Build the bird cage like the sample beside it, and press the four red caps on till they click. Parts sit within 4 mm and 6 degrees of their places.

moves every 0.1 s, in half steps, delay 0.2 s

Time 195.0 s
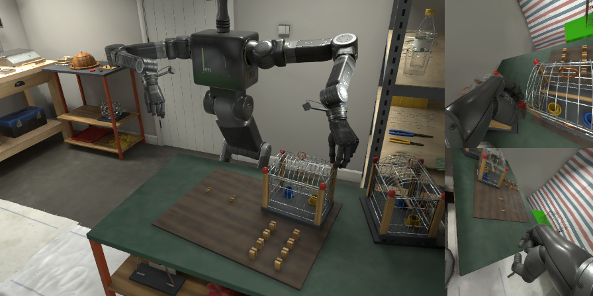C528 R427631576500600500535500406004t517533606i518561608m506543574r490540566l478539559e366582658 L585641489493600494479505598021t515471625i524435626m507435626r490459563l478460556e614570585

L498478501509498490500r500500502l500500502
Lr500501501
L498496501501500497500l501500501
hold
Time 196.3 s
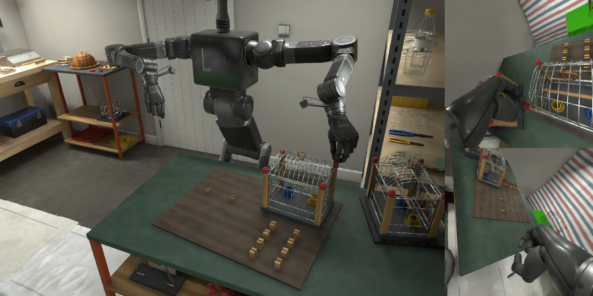C528 R427631576500600500535500406004t517533606i518561608m506543574r490540566l478539559e366582658 L585637489500600500479500598006t515464625i524442626m507443626r490460566l479460559e613571583

L495516504t501488496i499506498m499507497r500499498l500500499
L495520504t502479491i497510496m499511495r500500497l500500497
L495522504t503473487i496513494m498514493r500500497
L498498501500500500500t502479490i497510496m499511495r500500497
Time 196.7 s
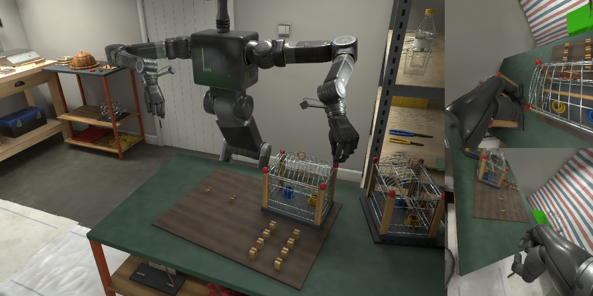C528 R427631576500600499535499406004t517533606i518561608m506543574r490540566l478539559e366582658 L585638489500600499479502598000t515459624i524449625m506448625r490460566l479460559e613571583

L498498501502500499500t502485494i498508497m498506498r500500497l501499498
Lt500489495i499506497m498504498r500500497l501499498
Lt500487495i499507497r500499498l500499498
Lt500491497i499505498m499502499
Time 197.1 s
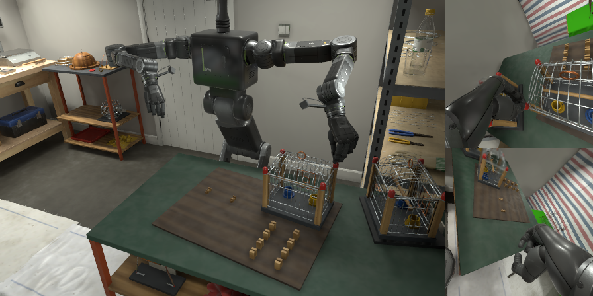C528 R427631576500600500535500406004t517533606i518561608m506543574r490540566l478539559e366582658 L585638489500600499479501598000t516456623i523449625m507451624r490460562l479460556e613571583

Lt500496499i500503499m500501500
L496498502t500495499i499503499r500500501l501501501
L496496502501500502500t500499499i500500499m500498500r500500502l500500502
L496490502t499508500i500491501m500489501l500500503
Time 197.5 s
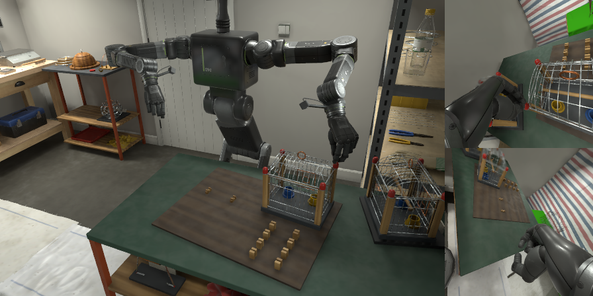C528 R427631576500600500535499406004t517533606i518561608m506543574r490540566l478539559e366582658 L585638489501600499479501598000t516457624i524449625m506451624r490459560l478459554e613571583

L496480502t499515501i502486501m500487501r500500502l500500503
L494468502t499515501i500487500m500485501r500500502
L480454510500504500500
L463446520500508500500r500500502l500501501
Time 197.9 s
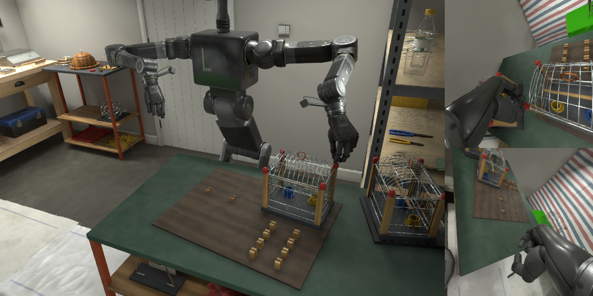C528 R427631576500600500535500406004t517533606i518561608m506543574r490540566l478539559e366582658 L585636489500600500479500598012t515467624i525438626m506440625r490459562l478460557e613571583

L433448532500512500500
L410460544500516500500r500500502l500501501
L393472551502518499500
L388480553502520499500l501500501
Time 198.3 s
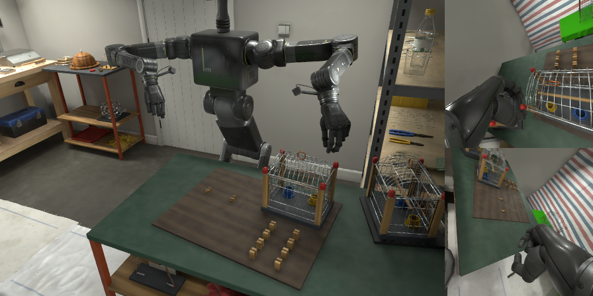C528 R427631576500600500535500406004t517533606i518561608m506543574r490540566l478539559e366582658 L576627493500600499484500599024t515473624i524434625m506433625r490459564l478461558e614570585

L384484555500520500500
L384484555500520500500
L386484554500520500500
L386484554501522502500
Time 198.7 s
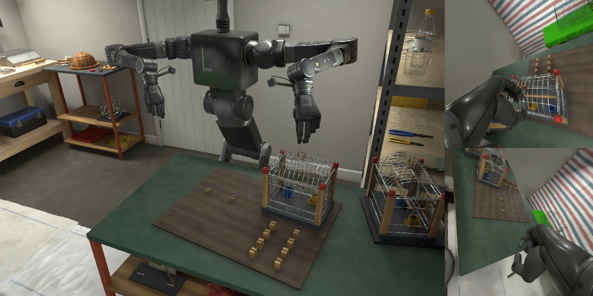C528 R427631576500600500535500406004t517533606i518561608m506543574r490540566l478539559e366582658 L557624503500600500496500600024t515473624i524433625m506433625r490459565l479461559e613571583

L386484554501522502500
L384484555503520501500
L383484557502520499500
L383484557500520500500e431554423
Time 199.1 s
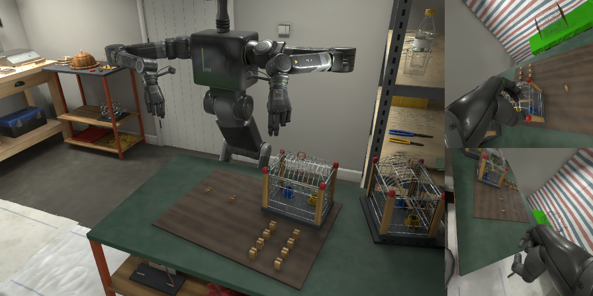C528 R427631576500600500535500406004t517533606i518561608m506543574r490540566l478539559e366582658 L536621513500600499510501600025t515473624i524433625m506433625r490459566l479461559e609577575

L386484554500520500500e420546423
L388484553500520500500
L397486549500520500500
L411488546500516500500
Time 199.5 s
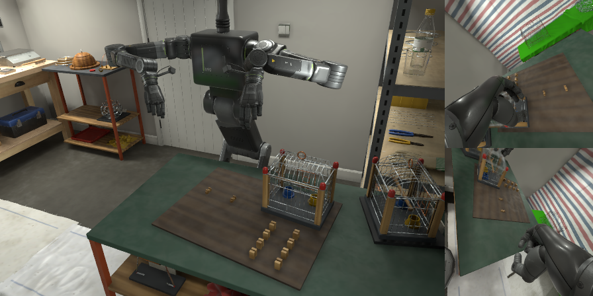C528 R427631576500600500535500406004t517533606i518561608m506543574r490540566l478539559e366582658 L511618525500600500524500597025t515473624i524433625m506433625r490459566l479461559e596588560

L436492533502512499500
L459494521
L481496512500504500500
hold
